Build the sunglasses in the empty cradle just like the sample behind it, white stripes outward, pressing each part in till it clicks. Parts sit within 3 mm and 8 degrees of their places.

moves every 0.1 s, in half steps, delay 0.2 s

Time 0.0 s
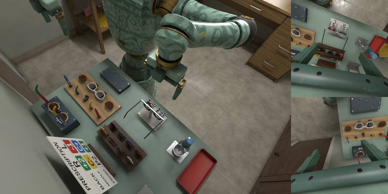C560 R415612395500600501578501438110e380562457 L520615326499600500579500438110e581580361

hold
B500502501
B500509503
L503500500 B500518505
B500527507
R507498498 B500535510
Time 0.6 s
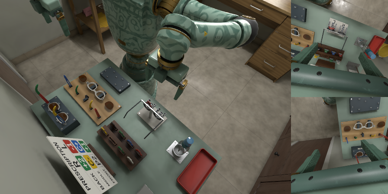C560 R418613392500600500579500439110e383562454 L524614325500600499579500439110e585580360

B499541512
B499545513
B499549514
B500551515
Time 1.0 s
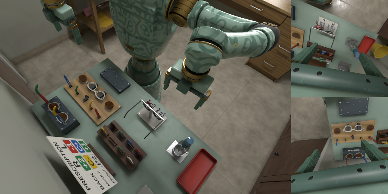C560 R435612379500600501581501441110e397562440 L543615315500600500581500441110e602581353

B500551515
B499549515
B499546514
B499541512
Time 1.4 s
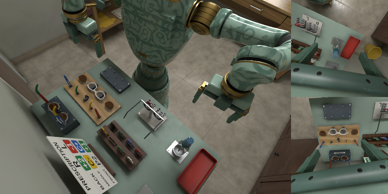C560 R457612363500600501583501445110e416562422 L568615304499600500584500445110e625581344

B500535510
L496498502 B500527508
B500519505
B500510503
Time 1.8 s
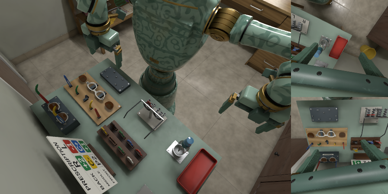C560 R473612352499600501585501448110e430562410 L585615297499600500585500448110e641581339

hold
hold
hold
hold
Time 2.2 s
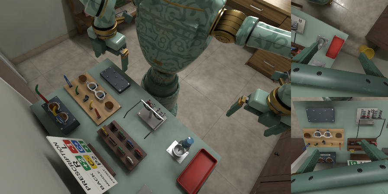C560 R475612351500600501585501448110e432562408 L588615296500600500586500448110e644580338

hold
hold
R499500502
hold
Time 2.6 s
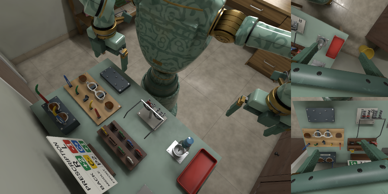C560 R475612351500600501585501448110e432562408 L588615296500600500586500448110e644580338

hold
R499502502500500500460
R491518506500502500460
R480540510500504500460
R466566515500508500464
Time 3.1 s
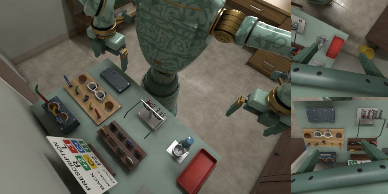C560 R475613351500600501585501448093e432563409 L588615296500600500586500448110e644580338

R458586519500510500500
R453596522498512499500
R452600524498512499500
R452600524500512500500
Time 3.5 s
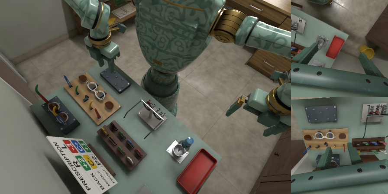C560 R467629354500600501582501443042e423573413 L588615296500600500586500448110e644580338

R453598522500512500500
R451598521499512502500
R450600523499512502500
R452598524500510500500
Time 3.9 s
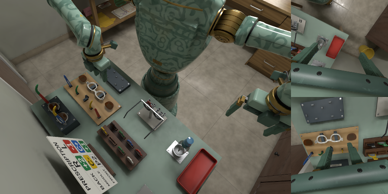C560 R458648358500600501577500437042e418582417 L588615296499600500586500448110e644580338

R454594521500510500500
R464574518499510502500
R475550513
R487526508500502500500
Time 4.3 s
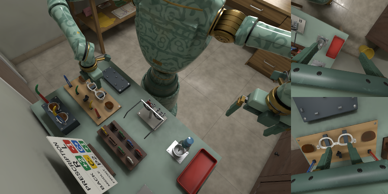C560 R447671363500600501571500430042e413596424 L588615296500600500586500448110e644580338

hold
hold
hold
hold
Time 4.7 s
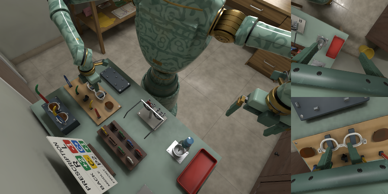C560 R444676365500600500570500428042e413597425 L588615296500600500586500448110e644580338

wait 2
R502496501
hold
R500498500
hold
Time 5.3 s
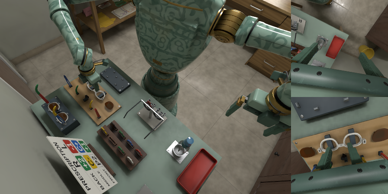C560 R445676365500600500570500429042e413597425 L588615296500600500586500448110e644580338

R500502500
R501510498
R502520497
R502524497500502500500
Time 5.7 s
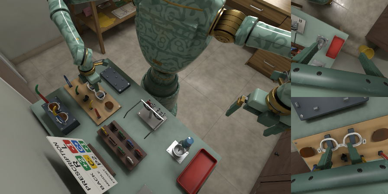C560 R445677364500600500570500429042e413598424 L588615296500600500586500448110e644580338

R501526498
R500524500
R500518500
R500510500
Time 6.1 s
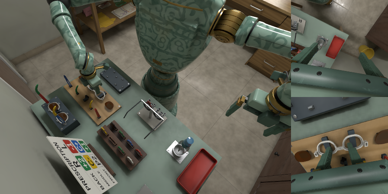C560 R445682364500600501569500428042e413601423 L588615296500600500586500448110e644580338

hold
hold
R500498500500500500481
hold
hold
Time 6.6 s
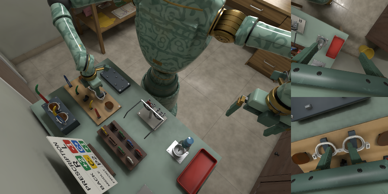C560 R445683364500600500569500428042e414602422 L588615296500600500586500448110e644580338

hold
R504492505
R510480510
R527476528500498500500
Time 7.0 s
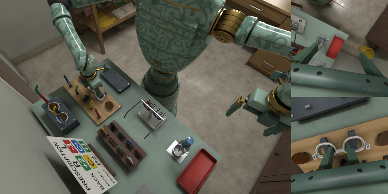C560 R445683364500600501569500428032e414601423 L588615296500600500586500448110e644580338

R553486553
R571496572500498500500
R579502578
R571502569501498498500
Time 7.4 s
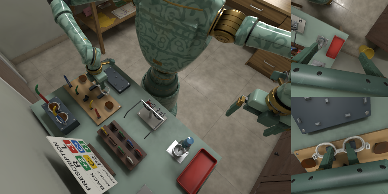C560 R455680374500600500570500429032e412600426 L588615296500600500586500448110e644580338

R553502553501496498500
R533500533
R516500515
hold
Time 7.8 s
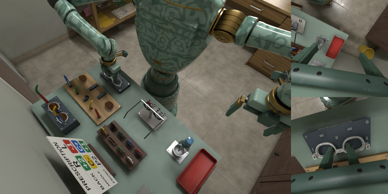C560 R467680385500600500571500430032e412601426 L588615296500600500586500448110e644580338

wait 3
R499500502
R499504502
R500512503
R500518503
